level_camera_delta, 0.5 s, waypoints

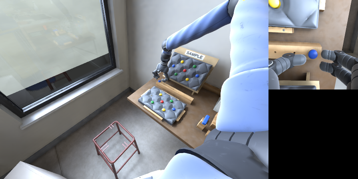R 246 688 830, -3 100 4, -72 -5 69, 31, tips 0 -28 158, 15 26 160, -15 26 160. Base. Head -25 44. Camera 766, 0 70 71, 100 0 0

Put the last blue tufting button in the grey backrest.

R500526500500500500500t500500500i500500500m500500500 B500500500
